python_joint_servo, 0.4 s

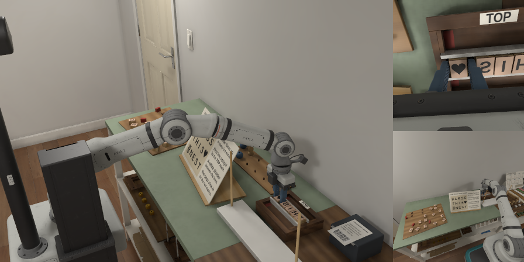R joints 110 66 46 0 68 -18, -190 -694 54, 0 1 -100, -100 4 0, 31. Torso joints 546. Base. Camera -1184 58 978, 81 -36 -46, -43 -90 -5
arm.servo_j([1.916, 1.159, 0.798, -0.002, 1.191, -0.308])
arm.gripper.move(0.031)
torso.move(0.546)
base.move(0.000, 0.000, 0.000)

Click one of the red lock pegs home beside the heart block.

arm.servo_j([1.892, 1.077, 0.836, -0.003, 1.236, -0.323])
base.move(0.000, 0.000, -0.001)
